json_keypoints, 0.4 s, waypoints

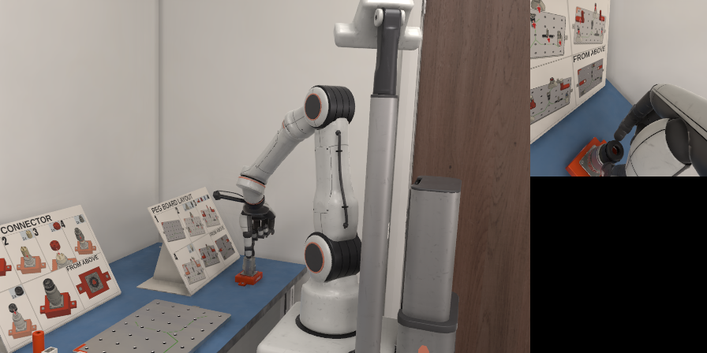R 426 -352 107, 0 0 -100, 25 -97 0, 23, tips 21 35 176, 22 98 178, 9 62 106, -14 57 94, -30 55 85. Base. Camera -217 1196 614, 36 -92 -15, -93 -36 3
{"arm": {"points": [425.9, -351.6, 226.7, 420.2, -331.3, 106.6, 431.2, -373.0, 106.8], "thumb": [21.2, 35.3, 176.5], "index": [21.8, 97.5, 178.2], "middle": [9.2, 62.0, 105.5], "ring": [-13.8, 56.8, 93.8], "little": [-30.0, 55.3, 84.7]}, "base": [0.0, 0.0, 0.000]}

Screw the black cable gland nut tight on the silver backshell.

{"arm": {"points": [425.8, -351.7, 227.1, 421.6, -334.3, 107.0, 431.0, -370.7, 107.3], "thumb": [21.2, 40.3, 176.5], "index": [20.8, 92.5, 178.2], "middle": [9.1, 62.2, 105.8], "ring": [-13.9, 56.8, 94.0], "little": [-29.6, 55.3, 84.6]}, "base": [0.0, 0.0, -0.001]}
